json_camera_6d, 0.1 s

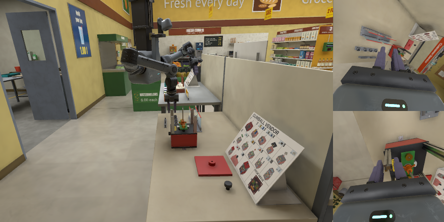R 39 -1 1321, 3 95 31, 100 -3 0, 31. L 267 -343 1678, 17 95 -26, 20 -29 -94, 20. Base. Camera 631, -3 -95 -32
{"right": {"position": [0.039, -0.001, 1.321], "rotation": [-0.009, -0.314, 0.949, 1.000, -0.030, 0.000], "gripper": 0.031}, "left": {"position": [0.267, -0.343, 1.678], "rotation": [0.965, -0.109, 0.239, 0.199, -0.293, -0.935], "gripper": 0.020}, "base": [0.000, 0.000, 0.000]}

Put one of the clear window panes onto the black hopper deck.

{"right": {"position": [0.039, -0.017, 1.316], "rotation": [-0.009, -0.315, 0.949, 1.000, -0.029, 0.000], "gripper": 0.032}, "left": {"position": [0.267, -0.343, 1.678], "rotation": [0.965, -0.109, 0.239, 0.199, -0.293, -0.935], "gripper": 0.020}, "base": [0.000, 0.000, 0.000]}
